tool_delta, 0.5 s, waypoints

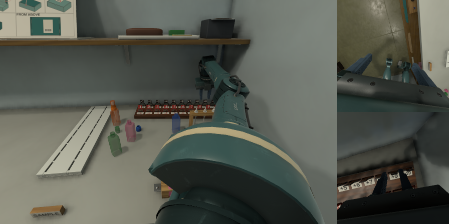R 210 328 768, 11 96 27, 99 -11 0, 32. L -518 160 -53, 0 100 0, 39 0 92, 110. Base. Head -67 29. Camera 407, 0 49 87, 100 0 0

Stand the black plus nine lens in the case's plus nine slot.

R462444475506520503499 L500500500 B500500500
